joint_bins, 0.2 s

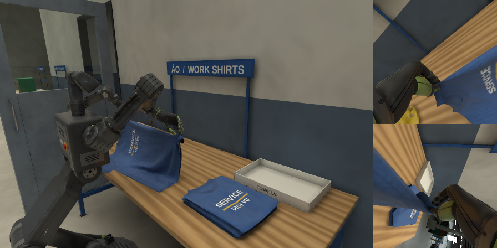R joints 142 27 -132 122 82 -103 71, 410 -279 259, -19 -76 -62, 97 -25 1, 0, tips 13 43 123, 20 58 126, 4 58 126, -13 49 121, -28 52 109. L joints 97 78 -65 129 82 -90 50, 395 300 252, 1 -1 -100, -100 -1 -1, 0, tips 15 -37 126, 21 -51 126, 5 -51 127, -12 -47 122, -28 -49 109. Torso joints 349. Base. Camera -262 -1179 619, 61 75 -26, 77 -64 -3

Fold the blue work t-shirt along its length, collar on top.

125 128 128 126 127 130 128 0 128 128 128 128 128 128 128 128 128 128 128 128 128 128 128 126 129 127 129 126 131 128 1 128 128 128 128 128 128 128 128 128 128 128 128 128 128 128 128 128 128 128
